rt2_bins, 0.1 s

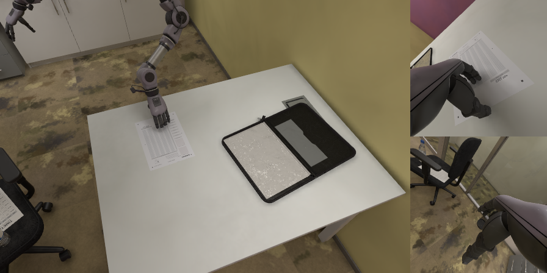R 512 -354 934, 0 0 -100, 100 0 0, 96, tips 15 -12 123, 26 105 124, 5 106 125, -16 106 122, -40 102 103. L 288 556 785, -4 -12 -99, -33 -94 13, 66, tips 15 -7 124, 24 -87 126, 5 -87 125, -14 -87 122, -36 -87 109. Base. Camera 720 1375 1811, -41 -45 -79, -73 68 -1

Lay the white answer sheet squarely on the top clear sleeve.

0 128 128 128 128 128 128 0 128 128 128 128 128 128 128 128 128 128 128 128 128 128 128 122 113 128 128 128 128 81 128 128 128 128 128 128 128 128 128 128 128 128 128 128 128 128 128 128
